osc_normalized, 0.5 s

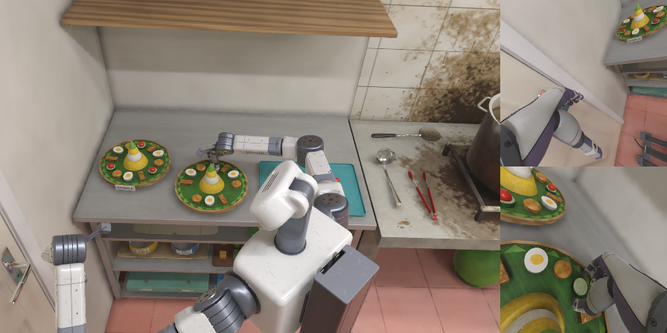R 701 -323 34, 0 0 -100, 94 -34 0, 33, tips 15 14 124, 15 79 126, 7 43 69, -10 41 61, -22 40 55. L 492 386 245, 0 0 -100, -100 0 0, 96, tips 15 12 123, 21 -106 124, 4 -106 125, -13 -107 122, -28 -104 102. Base. Camera -299 550 1268, 49 -54 -68, -72 -70 4

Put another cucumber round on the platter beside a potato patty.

[-0.009, -0.004, 0.075, 0.007, 0.001, 0.000, 0.32, 0.000, 0.000, 0.000, 0.000, 0.000, 0.000, 0.000, 0.000, 0.016, 0.000, -0.001, 0.018, 0.002, -0.003, 0.009, 0.000, 0.000, 0.000, 0.000, 0.000, 0.000, -1.00, 0.000, 0.000, 0.000, 0.000, 0.000, 0.000, 0.000, 0.000, 0.000, 0.000, 0.000, 0.000, 0.000, 0.000, 0.000, 0.000, 0.000, 0.000]
